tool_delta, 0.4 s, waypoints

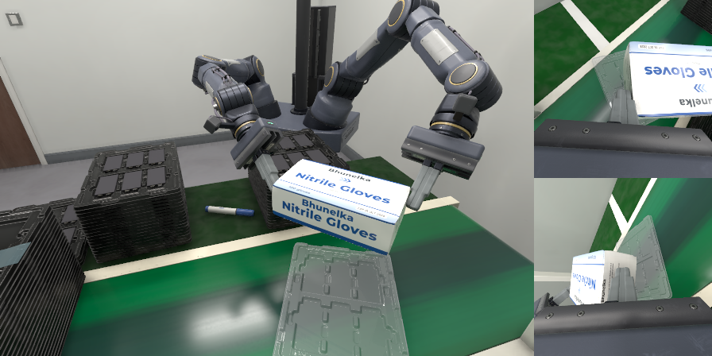R 5 302 492, 38 51 -77, -62 76 20, 0. L 238 294 410, -50 71 -50, -77 -10 63, 0. Camera 1240, -2 51 86, 100 3 0

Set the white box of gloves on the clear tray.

R496580547502499499500 L462508584501500498500
